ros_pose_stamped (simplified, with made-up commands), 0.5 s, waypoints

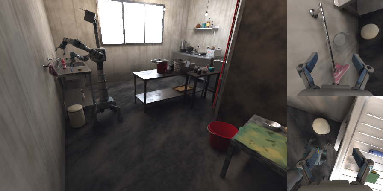R 434 -261 1019, 24 9 -97, 35 -94 1, 96. L 555 -16 1278, 56 -14 -82, -80 19 -57, 96. Base. Camera 375 2455 1537, -40 -82 -40, -90 44 0
right_pose: {position: {x: 0.4344, y: -0.2611, z: 1.0191}, orientation: {x: -0.975, y: -0.178, z: -0.129, w: 0.020}}
right_gripper: {position: 0.0960}
left_pose: {position: {x: 0.5548, y: -0.0157, z: 1.2779}, orientation: {x: -0.590, y: 0.749, z: -0.238, w: 0.185}}
left_gripper: {position: 0.0958}
base: {forward: 0.0000, left: 0.0000, turn_left: 0.000}

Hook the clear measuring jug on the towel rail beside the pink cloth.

finished: true
